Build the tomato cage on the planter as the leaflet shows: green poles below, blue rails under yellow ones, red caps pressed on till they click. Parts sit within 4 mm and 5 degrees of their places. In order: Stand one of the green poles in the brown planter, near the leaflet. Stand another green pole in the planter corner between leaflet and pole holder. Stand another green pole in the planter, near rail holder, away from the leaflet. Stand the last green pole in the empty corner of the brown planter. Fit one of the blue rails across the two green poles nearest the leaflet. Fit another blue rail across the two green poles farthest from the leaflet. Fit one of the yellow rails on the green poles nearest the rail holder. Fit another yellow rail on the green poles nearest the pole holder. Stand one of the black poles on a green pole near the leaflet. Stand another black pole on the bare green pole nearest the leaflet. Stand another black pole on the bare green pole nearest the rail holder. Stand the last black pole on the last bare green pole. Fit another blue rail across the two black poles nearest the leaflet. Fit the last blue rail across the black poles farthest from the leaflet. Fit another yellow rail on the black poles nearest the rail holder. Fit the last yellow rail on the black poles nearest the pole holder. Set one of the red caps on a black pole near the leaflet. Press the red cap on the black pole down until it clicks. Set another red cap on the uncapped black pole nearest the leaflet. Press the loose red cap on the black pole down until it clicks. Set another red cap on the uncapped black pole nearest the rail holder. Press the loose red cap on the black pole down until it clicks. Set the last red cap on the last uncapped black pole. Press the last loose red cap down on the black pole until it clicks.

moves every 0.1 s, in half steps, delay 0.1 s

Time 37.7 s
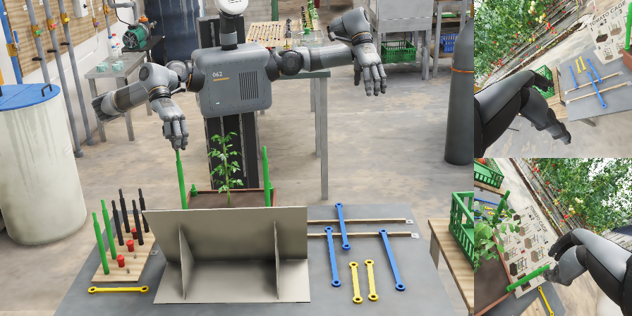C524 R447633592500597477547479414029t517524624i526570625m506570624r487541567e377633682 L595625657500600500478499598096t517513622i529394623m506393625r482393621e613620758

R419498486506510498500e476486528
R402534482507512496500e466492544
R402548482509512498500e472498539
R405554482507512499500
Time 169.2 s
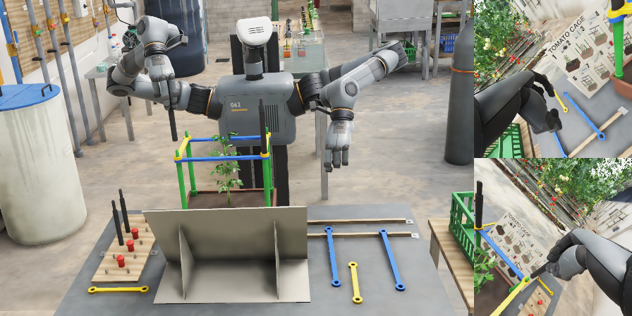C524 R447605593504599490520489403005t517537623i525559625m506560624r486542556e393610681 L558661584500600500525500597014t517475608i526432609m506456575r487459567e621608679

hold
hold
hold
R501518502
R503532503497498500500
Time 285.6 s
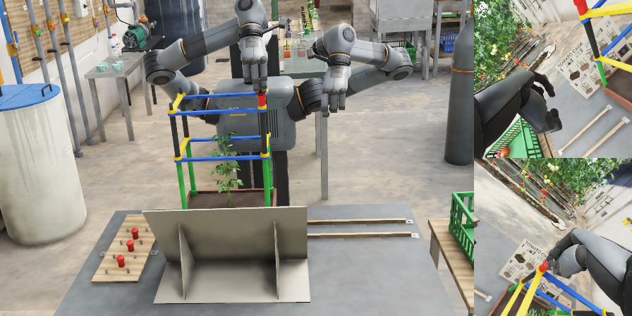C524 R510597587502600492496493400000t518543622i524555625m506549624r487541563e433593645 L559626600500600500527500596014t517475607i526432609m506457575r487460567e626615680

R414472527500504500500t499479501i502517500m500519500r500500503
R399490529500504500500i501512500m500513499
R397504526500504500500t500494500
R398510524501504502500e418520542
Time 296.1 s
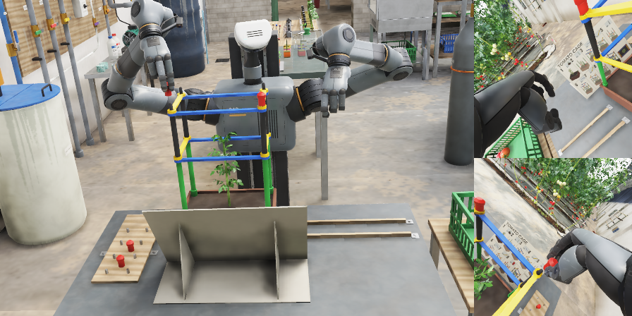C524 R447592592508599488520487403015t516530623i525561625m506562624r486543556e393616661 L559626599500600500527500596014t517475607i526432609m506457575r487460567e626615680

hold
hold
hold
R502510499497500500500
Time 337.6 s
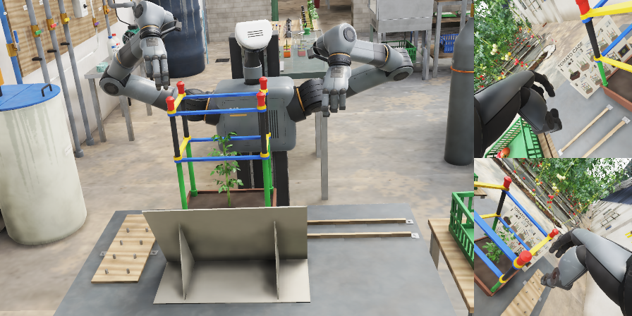C524 R435600623499599489517489402055t517510624i527581625m506582625r487540567e383614699 L559626600500600500527500596014t517475607i526432609m506457575r487460567e626615680

R430556465512510498500
R434552467510508500500i500501500
R442546473510506500500
R451540478507506499500
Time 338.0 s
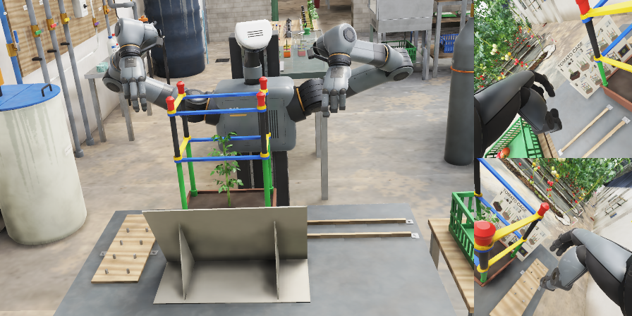C524 R420611616500600498510498401060t517508624i527585624m506585624r487540567e384614708 L559626599500600500527500596014t517475607i526432609m506457575r487460567e626615680

R471524487
hold
hold
hold
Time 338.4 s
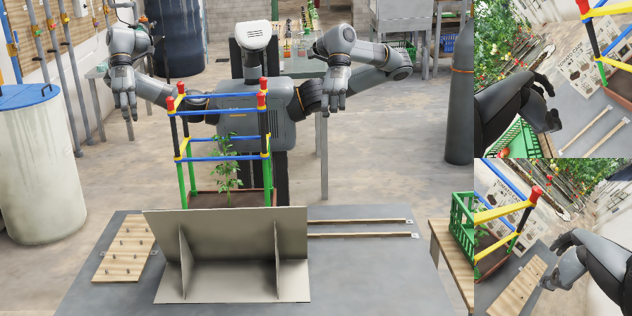C524 R415616613500600500508500400060t517508624i527585624m506585624r487540567e385614710 L559626599500600500527500596014t517475607i526432609m506457575r487460567e626615680

hold
hold
hold
hold
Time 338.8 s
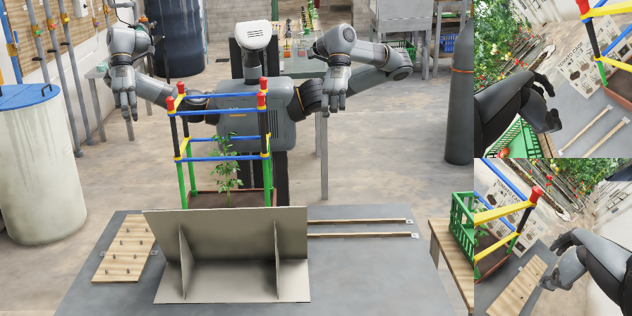C524 R415616613500600500508500400060t517508624i527585624m506585624r487540567e385614710 L559626599500600500527500596014t517475607i526432609m506457575r487460567e626615680

hold
hold
hold
hold
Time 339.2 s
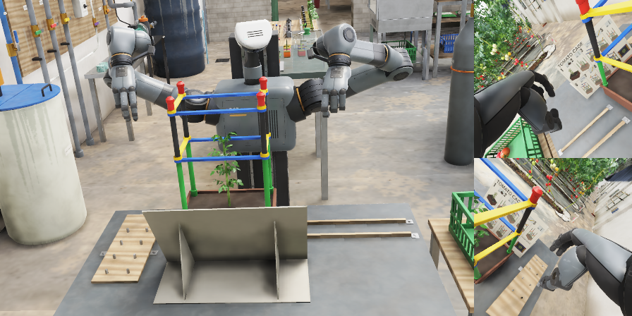C524 R415616613500600500508500400060t517508624i527585624m506585624r487540567e385614710 L559626599500600500527500596014t517475607i526432609m506457575r487460567e626615680

done
